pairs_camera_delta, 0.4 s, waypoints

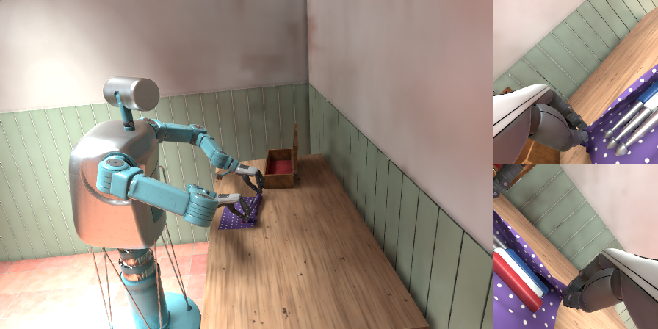R -4 202 1444, 60 77 21, 79 -53 -29, 0, tips 14 39 125, 21 50 125, 4 48 126. L 56 109 1645, 47 84 26, -85 35 40, 0, tips 15 -38 124, 21 -51 126, 4 -48 124. Base. Camera 796, -9 -92 -39

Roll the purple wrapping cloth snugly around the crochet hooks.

R: position x=-2 y=+0 z=+0 rotation rx=+1.7 ry=+2.1 rz=+0.7 thumb thumb_x=+1 thumb_y=+14 thumb_z=-5 index index_x=-1 index_y=-8 index_z=-3 middle middle_x=+0 middle_y=-5 middle_z=-3 | L: position x=-11 y=-1 z=+3 rotation rx=-1.7 ry=-0.1 rz=-4.7 thumb thumb_x=+1 thumb_y=-16 thumb_z=-6 index index_x=-1 index_y=+12 index_z=-5 middle middle_x=+1 middle_y=+3 middle_z=-1 | base forward=+0 left=+0 turn_left=+0.0
